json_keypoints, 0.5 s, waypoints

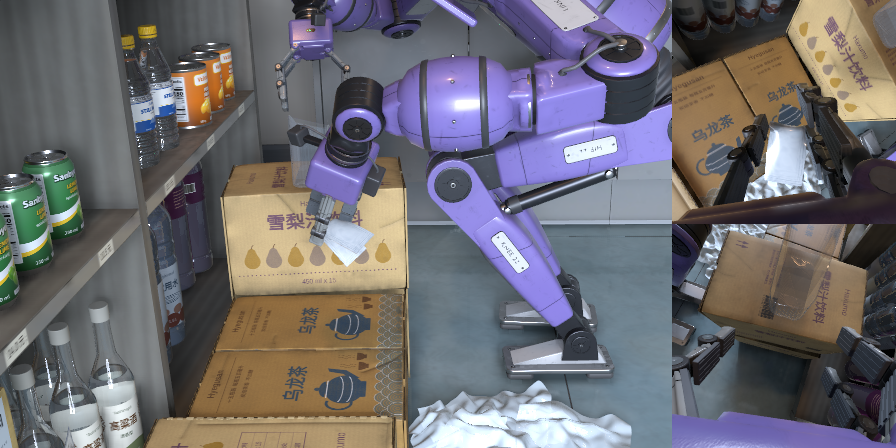R 486 -69 518, -9 55 -83, 99 16 0, 112. L 404 397 432, 31 -45 -84, -25 -89 39, 42. Camera 197 1631 916, 14 -92 -36, -99 -13 -6
{"right": {"points": [496.2, -135.7, 617.6, 421.0, -79.5, 518.1, 551.0, -58.9, 518.5]}, "left": {"points": [367.0, 451.7, 532.6, 396.6, 370.0, 444.3, 411.9, 424.7, 420.3]}}

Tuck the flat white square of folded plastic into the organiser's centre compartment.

{"left": {"points": [378.7, 406.6, 608.7, 404.0, 303.8, 544.5, 435.2, 348.0, 515.4]}}
